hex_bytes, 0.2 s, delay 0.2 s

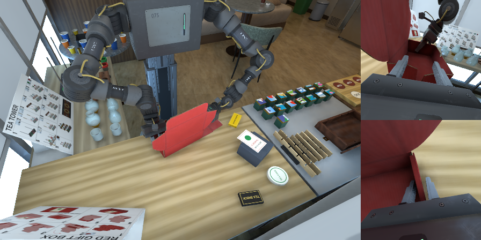R -102 753 507, 18 89 -43, -86 -8 -51, 26. L 76 708 637, -84 7 -54, -54 1 84, 64. Base. Camera 787, 0 74 67, 100 -1 0

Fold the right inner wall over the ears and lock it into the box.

7F18037FE808804803DAD800800800800800800686800800800
